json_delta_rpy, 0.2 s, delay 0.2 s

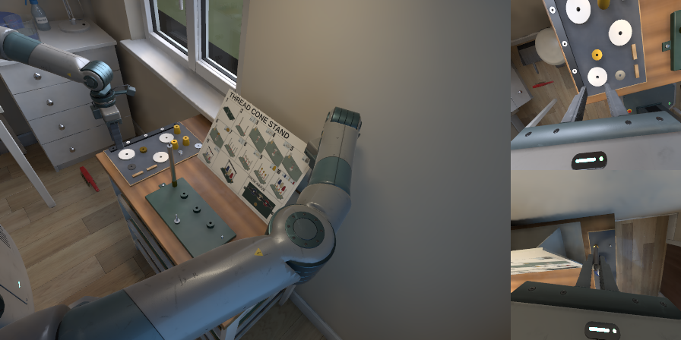R 801 -183 172, 0 0 -100, -22 -98 0, 15. L 453 436 81, 0 0 -100, -8 -100 0, 43. Base. Camera 269 -418 798, 52 46 -72, 75 -64 13

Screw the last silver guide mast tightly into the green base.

{"right": {"position": {"x": -2.3, "y": 1.3, "z": 36.9}, "rotation": {"roll": -0.2, "pitch": 0.2, "yaw": 1.5}, "grip": 0.00}}
